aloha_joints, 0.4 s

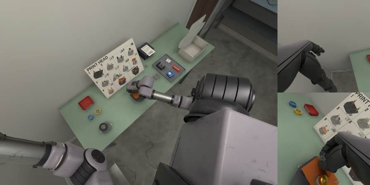R joints -20 17 107 16 -49 2, 365 -344 932, -1 1 -100, 100 6 -1, 14, tips 14 32 124, 22 61 125, 5 60 125, -12 42 57, -27 39 52. L joints 49 -22 96 -23 -107 -2, 606 140 1349, 0 0 -100, -100 0 0, 96, tips 15 12 123, 26 -105 124, 5 -106 125, -16 -106 122, -40 -102 103. Torso joints 756. Base. Head -66 68. Camera 183 -52 1764, 15 -34 -93, -92 -40 0
[0.853, -0.387, 1.669, -0.396, -1.869, -0.038, 1.00, 0.015, 0.012, 0.123, 0.026, -0.105, 0.124, 0.005, -0.106, 0.125, -0.016, -0.106, 0.122, -0.040, -0.102, 0.103, -0.357, 0.297, 1.865, 0.274, -0.863, 0.027, 0.14, 0.014, 0.032, 0.124, 0.022, 0.061, 0.125, 0.005, 0.060, 0.125, -0.012, 0.042, 0.057, -0.027, 0.039, 0.052, 0.756, 0.000, 0.000, 0.000, -1.158, 1.185]

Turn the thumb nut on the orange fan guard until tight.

[0.853, -0.388, 1.669, -0.397, -1.868, -0.038, 1.00, 0.015, 0.012, 0.123, 0.026, -0.105, 0.124, 0.005, -0.106, 0.125, -0.016, -0.106, 0.122, -0.040, -0.102, 0.103, -0.261, 0.001, 1.727, -0.537, -1.080, 1.020, 0.00, 0.017, 0.049, 0.118, 0.021, 0.052, 0.122, 0.005, 0.053, 0.122, -0.012, 0.043, 0.056, -0.027, 0.040, 0.051, 0.756, 0.000, 0.000, 0.000, -1.158, 1.185]
